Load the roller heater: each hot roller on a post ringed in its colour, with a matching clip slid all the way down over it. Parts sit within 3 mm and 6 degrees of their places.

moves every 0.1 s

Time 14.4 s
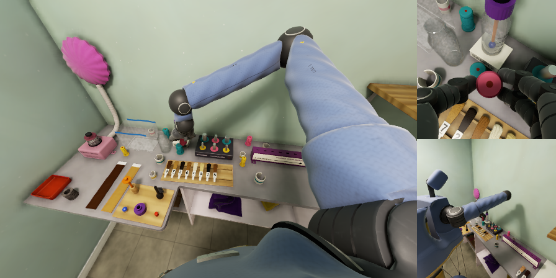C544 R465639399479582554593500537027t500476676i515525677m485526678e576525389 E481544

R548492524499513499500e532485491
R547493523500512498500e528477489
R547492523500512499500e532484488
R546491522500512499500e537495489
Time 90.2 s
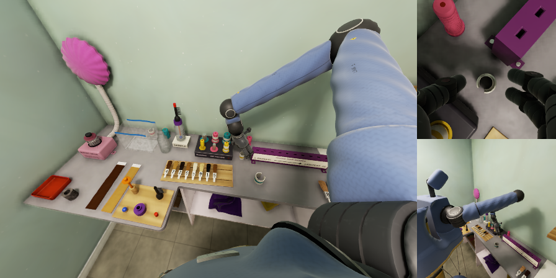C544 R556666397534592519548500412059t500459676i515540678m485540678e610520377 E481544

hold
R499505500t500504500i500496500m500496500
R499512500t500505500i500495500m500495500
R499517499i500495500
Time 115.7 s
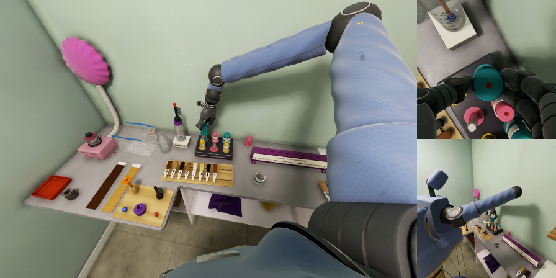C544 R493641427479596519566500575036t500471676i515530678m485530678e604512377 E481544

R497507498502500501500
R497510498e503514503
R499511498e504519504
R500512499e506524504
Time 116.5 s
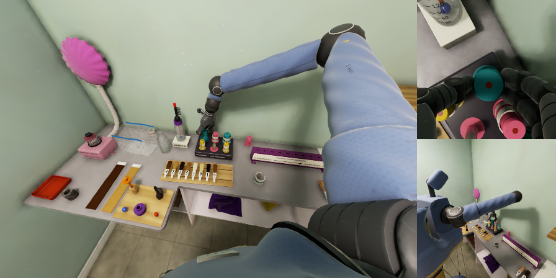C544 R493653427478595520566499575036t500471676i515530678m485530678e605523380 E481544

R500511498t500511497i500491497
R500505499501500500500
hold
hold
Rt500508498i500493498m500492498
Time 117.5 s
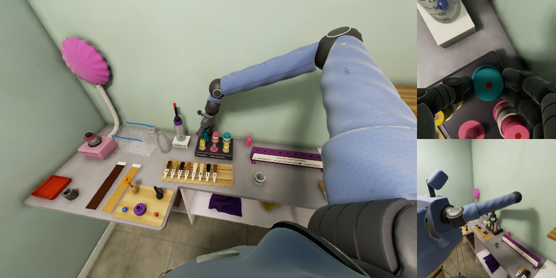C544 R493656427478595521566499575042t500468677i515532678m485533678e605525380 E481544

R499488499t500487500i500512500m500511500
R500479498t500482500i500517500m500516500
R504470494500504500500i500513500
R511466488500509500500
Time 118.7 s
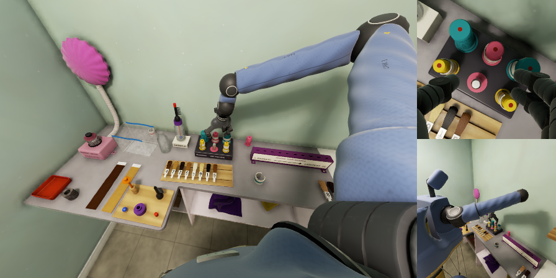C544 R515642407491594534596500527077t500450677i515548678m485549678e621518371 E481544

R520502479501519500500
R520502479502519500500
R519503480502519499500
R518503480501519499500e494497503
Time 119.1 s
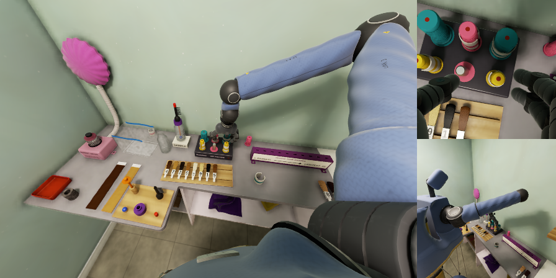C544 R524643399501593537600500498077t500450677i515548678m485549678e620517371 E481544

R518502481501518499500e494496502
R518502481501518499500e493497503
R518502481501519499500e492498504
R518502481502519499500e491498505
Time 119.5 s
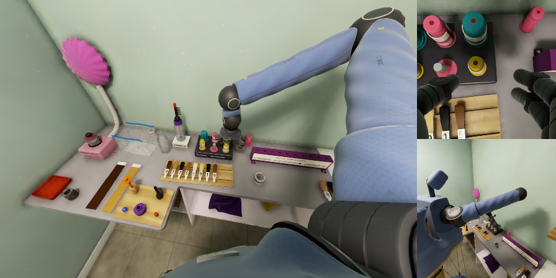C544 R533645391511592537596500471077t500450677i515548678m485549678e617515372 E481544

R518503481502519499500e490499505
R518503481501519499500e484490504
R518503481501519499500e482482502
R518501481501519499500e486486501
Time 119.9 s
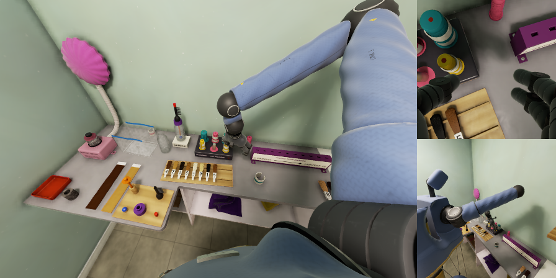C544 R542646384522591534584501445077t500450677i515548678m485549678e610510374 E481544

R519501481501519498500
R520503481501519498500e488492503
R520504480501518499500e486486501
R519502480501518499500e491491500
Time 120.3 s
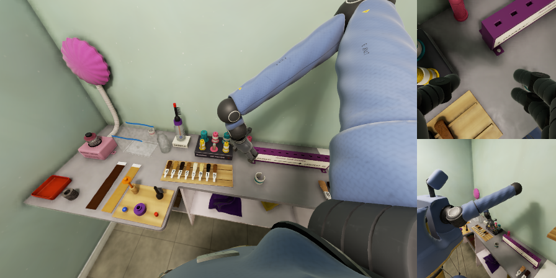C544 R551649376532590529565501424077t500450677i515548678m485549678e604505375 E481544

R520502479500519498500e499500500
R522504479500519498500
R523505478500519498500
R524507477500519498500
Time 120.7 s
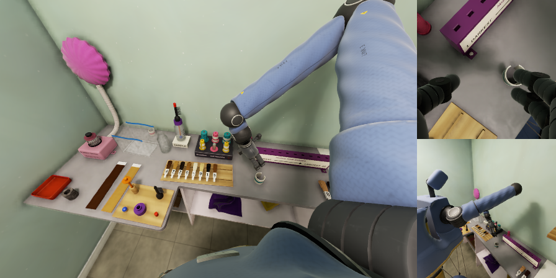C544 R560650368540590520545500410077t500450677i515548678m485549678e604505375 E481544

R525510477500519498500
R525514477501518498500e515515500
R522520478501517499500e512519501
R517525482500514499500e510523503
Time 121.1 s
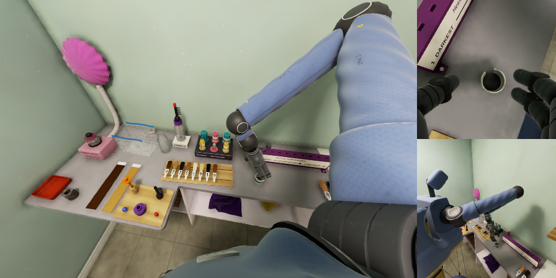C544 R572659357546589508516500401077t500450677i515548678m485549678e608512376 E481544

R511524489500508499500
R503518495
R499509498
hold
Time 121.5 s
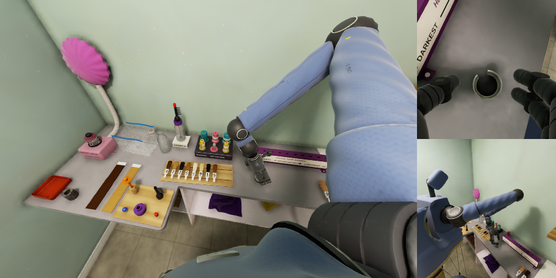C544 R574666356547588506512500401077t500450677i515548678m485549678e608519378 E481544

hold
R500502498500497500500t500504500i500496500m500496500
R500507498500495500500t500505500i500495500m500495500
R499509498500494500500t500505500
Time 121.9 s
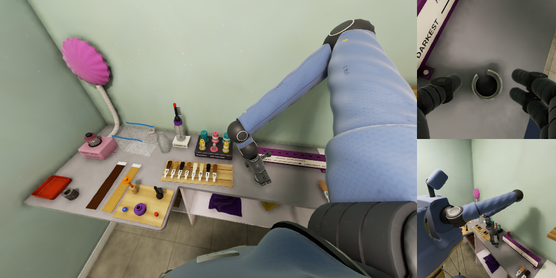C544 R574668356546588508516500401070t500453677i515545678m485546678e608521378 E481544

R499509498500493500500t500505500i500495500m500495500
R500512499500495500500t500505500i500495500m500495500
R500516498t500505500i500495500m500495500
R500514498t500505500i500495500m500495500
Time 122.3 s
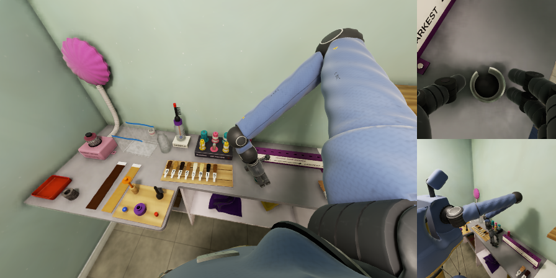C544 R574673355546588510522500402060t500458677i515540678m485541678e606526380 E481544

R499510499t500505500i500495500m500495500
R499504499t500505500i500495500m500495500
R499500498t500505500i500495500m500494500
Rt500505500i500495500m500494500
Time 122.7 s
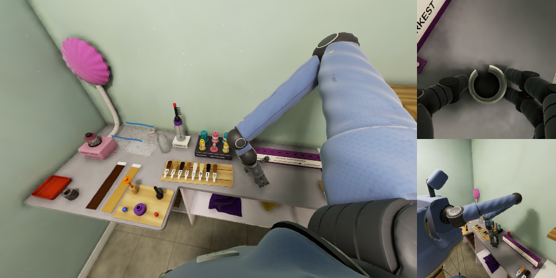C544 R574676355546588510522500402049t500464677i515535678m485535678e605528381 E481544

Rt500502500i500495500m500494500
Rt500504499i500498500m500497499
Rt500512497i500493499m500492498
Rt500520494i500488497m500487496
Rt500521493i500486496m500484495
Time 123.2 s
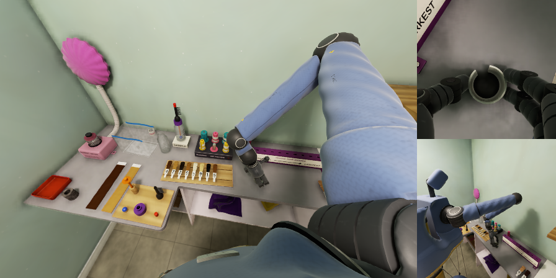C544 R574676355546588510522500402045t500466676i515533678m485534678e605528381 E481544

Rt500521494i500484496m500483495
Rt500520494
R499497499
R499489499
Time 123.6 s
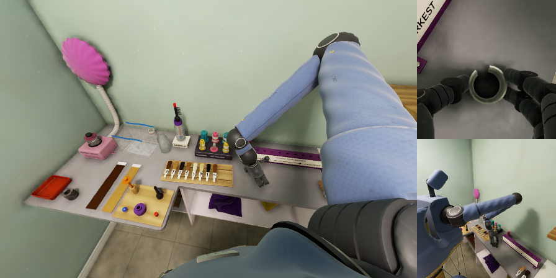C544 R574676355546588510522500402044t500467676i515532678m485533678e605528381 E481544

R499478499500499500500
R496465502500497500500
R491455505500496500500e509465487
R484452511500495500500e501461488
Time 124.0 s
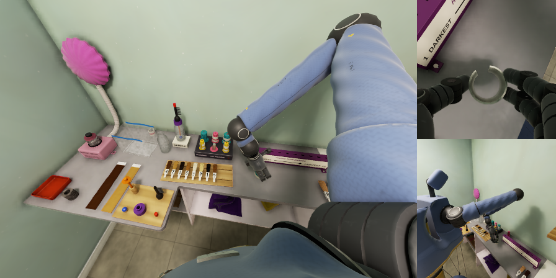C544 R571660357545589512526500404044t500467676i515532678m485533678e608517377 E481544

R477455517500494499500e493460491
R471462523500493499500e477454493
R467468528500492499500e472459495
R464473531500491500500e475471496
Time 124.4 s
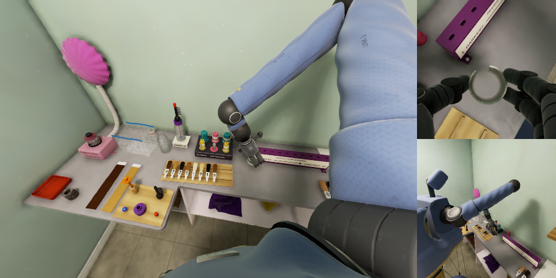C544 R559645369544588517537500407044t500467676i515532678m485533678e599498374 E481544

R463480531500491500500
R463485532500491500500
R461488533500491500500
R460491534500491500500e475495505
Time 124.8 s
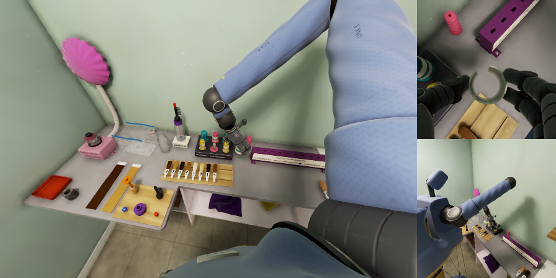C544 R542639383541588522549499413044t500467676i515532678m485533678e588492375 E481544

R459493533500490500500e474497505
R459494533501490501500e476500505
R460496533501491501500e477502505
R461496534501491501500e477503505
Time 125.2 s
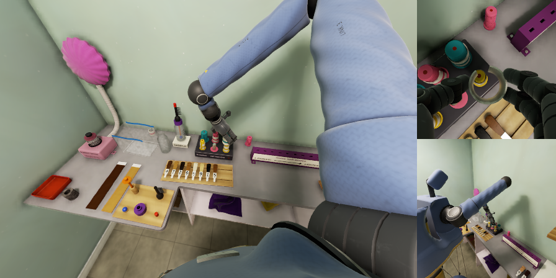C544 R527637396538589526559499420044t500467676i515532678m485533678e576491377 E481544

R460496534501490500500e476505506
R460496533501491500500e476505506
R460497533501492501500e476505505
R459496534500492501500e475506504
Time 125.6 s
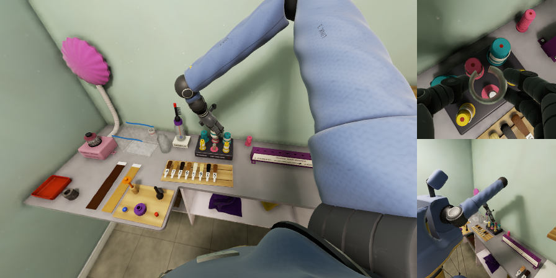C544 R508636414534589532570498429044t500467676i515532678m485533678e563492379 E481544

R461497533500493501500e476510505
R464501530501494501500e480517508
R470506525501495500500e482520509
R480511516
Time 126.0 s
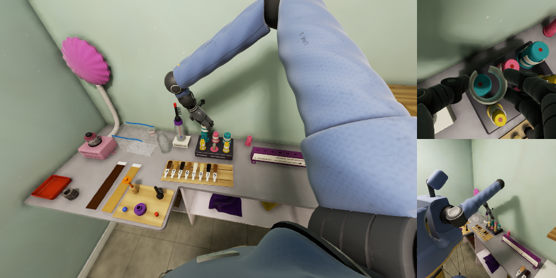C544 R494638426531589533576498435044t500467676i515532678m485533678e553497381 E481544

R491513506
R498507501
R500501498
R500499497501500501500
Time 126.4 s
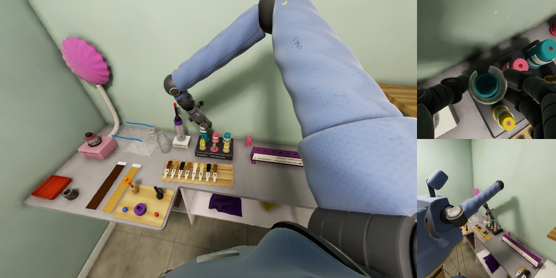C544 R492641427531589534576498435044t500467676i515532678m485533678e551500382 E481544

hold
hold
R500504499
R501509499
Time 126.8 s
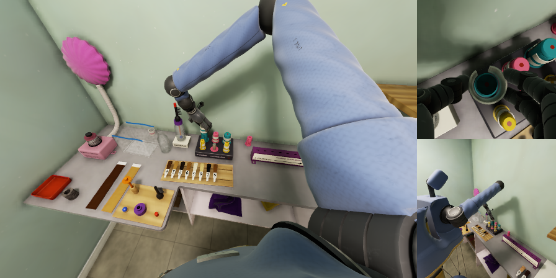C544 R492643427530589534576499435044t500467676i515532678m485533678e551501383 E481544

R501511499
R500510499
R499511498
R499514498
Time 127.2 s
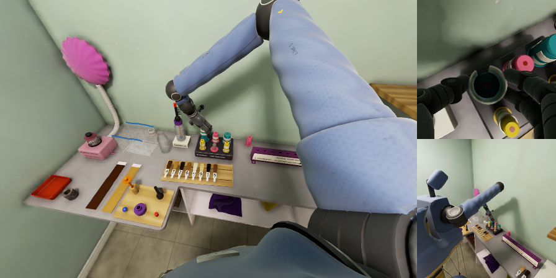C544 R493648427531589535576499435043t500467676i515532678m485533678e550504384 E481544

R500519499
R500523499
R500524499e493517505
R500524499
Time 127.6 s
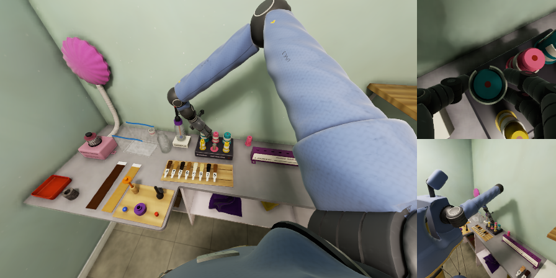C544 R493656428531589535576499435043t500467676i515532678m485533678e548510386 E481544

R500519498
R500515498
R500509498
hold
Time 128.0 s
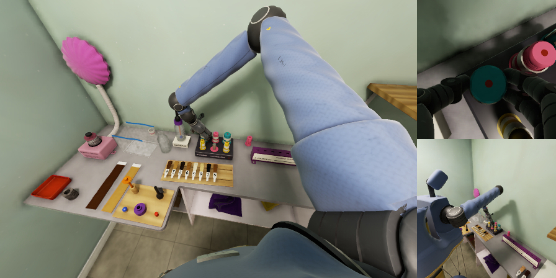C544 R493662428530589535576499435043t500467676i515532678m485533678e547514387 E481544

hold
R499500498t500515496i500488496m500487497
Rt500505499i500496499m500496499
Rt500499500i500501500m500501500
Rt500498500i500502500m500502500
Rt500497500i500503500m500503500
R499498499t500496500i500504500m500504500
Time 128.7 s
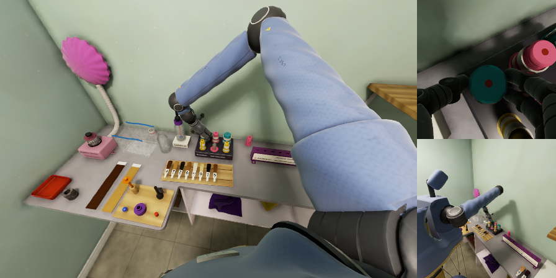C544 R493662427530589534576499435049t500464676i515535678m485536678e547514387 E481544

Rt500494500i500506500m500506500
R500496498m500504500
R500490498m500502500
R499481499
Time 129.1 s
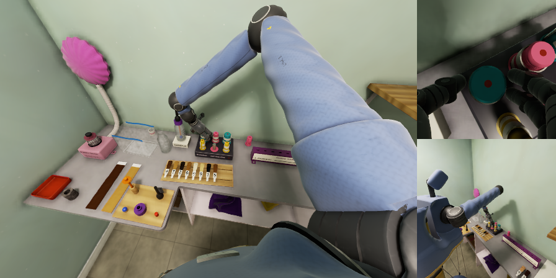C544 R493660427530589535576499435059t500458676i515540678m485540678e548513386 E481544

R500468499500499500500
R504460498
R517462499501497499500e522474492
R531471498501494498500
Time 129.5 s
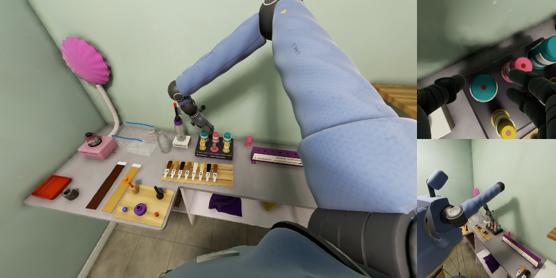C544 R496646427530588536578500437060t500458676i515540678m485540678e554503383 E481544

R542481499502492498500
R549489499502490498500
R551496499502489499500e555496491
R551500498502489499500e557498489
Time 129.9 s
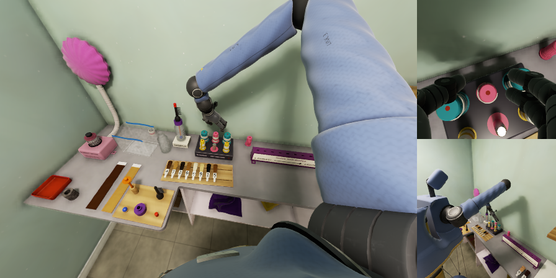C544 R516641428526587543586500449060t500458676i515540678m485540678e575497380 E481544

R551501498503489498500
R551502498503488498500
R551503497503488499500
R551503497503488499500e569514477
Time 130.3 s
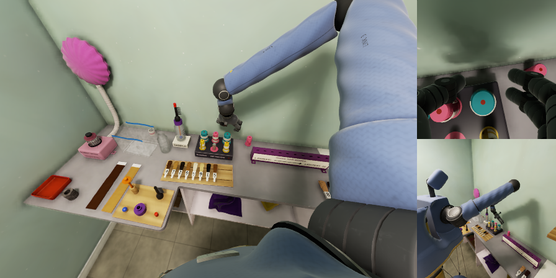C544 R538643428519584550594500465060t500458676i515540678m485540678e603499373 E481544

R547504498502489499500e567519475
R541504498502491499500e568527473
R538505499502492499500e568535471
R537508499502492500500e566538467
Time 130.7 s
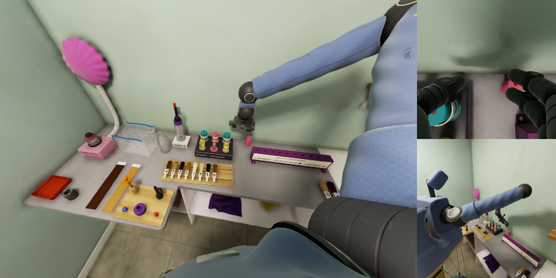C544 R556645428512583555598499479060t500458676i515540678m485540678e631508361 E481544

R537511498502493500500e562539464
R533518497502494500500e557548465
R526524498502495500500e548555469
R517524499e533548478
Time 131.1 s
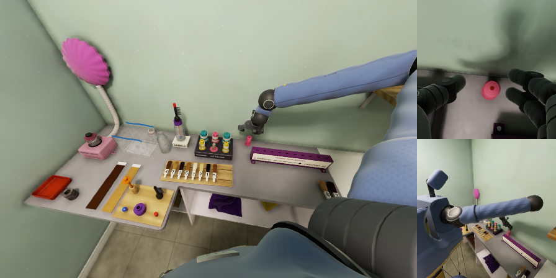C544 R570653429507581558599500488060t500458676i515540678m485540678e654526348 E481544

R507519499501499500500e518534488
R500509499e508518495
R498502498
hold
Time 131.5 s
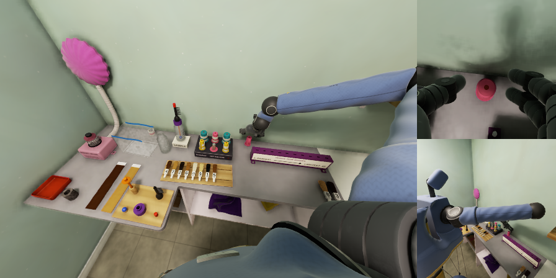C544 R572659428507581558599500489060t500458676i515540678m485540678e658535345 E481544

R499498498
R499499499t500502500i500498500m500498500
R499506499t500505500i500495500m500495500e502509499
R499514499e503517499
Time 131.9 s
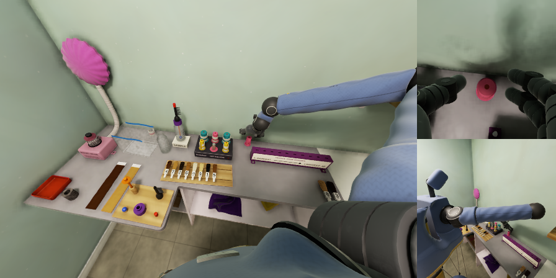C544 R572660429506581559599500489057t500460676i515539678m485539678e658536345 E481544

R500521498t500505500i500495500m500495500e504523499
R500523499t500504500i500495500m500495500e504524498
R500520498t500504500i500495500m500495500e504521498
R499513498t500504500i500495500m500495500e503515499
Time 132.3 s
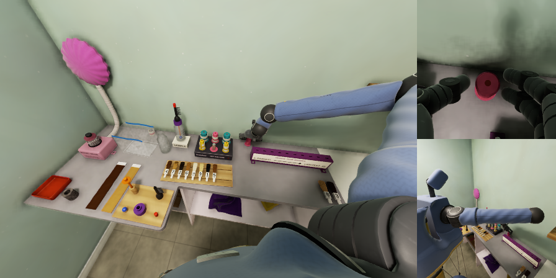C544 R572670429507581558599500489045t500465676i515533678m485533678e658545346 E481544

R499505498t500504500i500495500m500495500e503508499
R499501498t500504500i500495500m500495500e503505498
Rt500504500i500495500m500495500e503503499
Rt500504500i500495500m500495500
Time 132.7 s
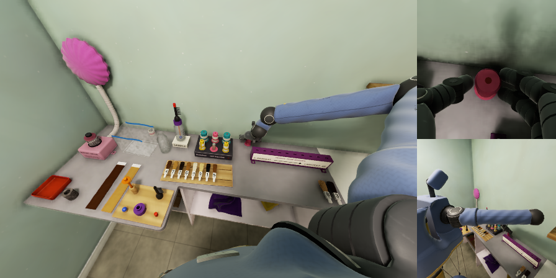C544 R572672428506581559599500489034t500470676i515527678m485527678e659547346 E481544

Rt500504500i500495500m500495500
Rt500504500i500495500m500495500
Rt500501500i500499500m500499500
Rt500505499i500497499m500497499
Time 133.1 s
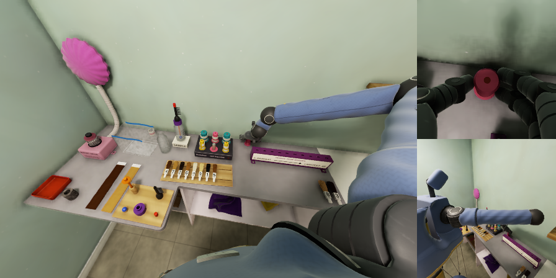C544 R572671429506581559599500489030t500472677i515524678m485524678e659547346 E481544

Rt500509497i500494498m500494498
Rt500511496i500492497m500493497
Rt500511496i500491497m500491497
hold
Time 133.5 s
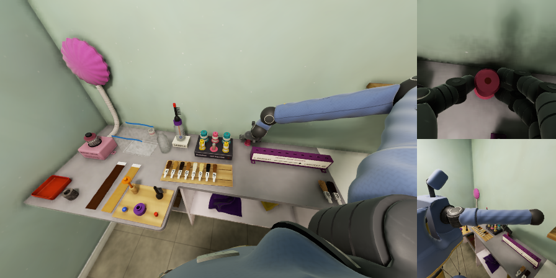C544 R572671429506581559599500489027t500474676i515524678m485523678e659547346 E481544

R499498499t500510497m500492498
R499491499e505504496
R499481499e508505491
R497467498e508500489
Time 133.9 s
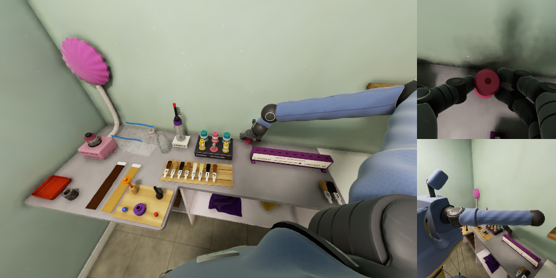C544 R572666428506581559599500489027t500474676i515524678m485523678e660547344 E481544

R494455496499499500500
R487449495
R480450492499499499500
R472454490500499499500e486479514
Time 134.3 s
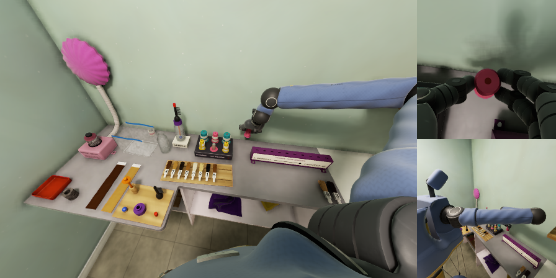C544 R566646426505581558600500491027t500474676i515524678m485523678e661543343 E481544

R465461487500499499500
R458469484499498499500
R454476482e464473531
R451483481499499499500e458472534
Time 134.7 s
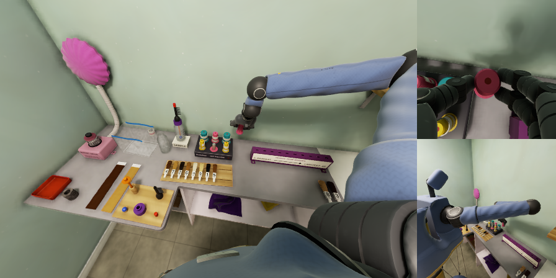C544 R549634419504582558600500494027t500474676i515524678m485523678e649532354 E481544

R449489480499499499500e453477535
R449494479499498500500e452483532
R449495480499498500500e451485530
R450498479e447489530
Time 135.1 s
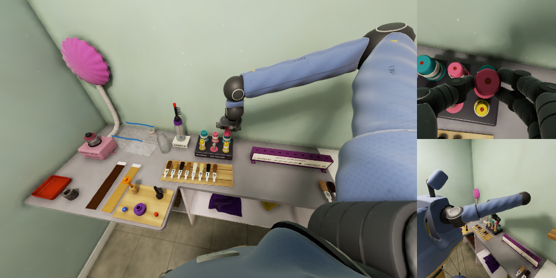C544 R527632411503582557600499496027t500474676i515524678m485523678e627522369 E481544

R450502479499499500500e445490528
R456510482499498500500e445486522
R464518485e447481517
R477520490e464491511
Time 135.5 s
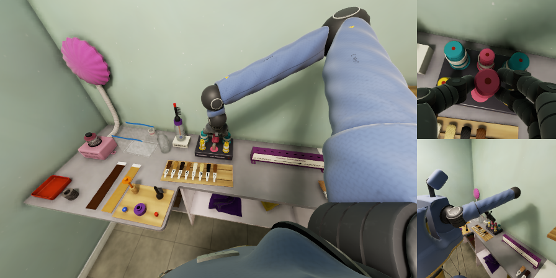C544 R512637405503583556600499497027t500474676i515524678m485523678e601515379 E481544

R490517494e486505506
R499510497
hold
R500499499
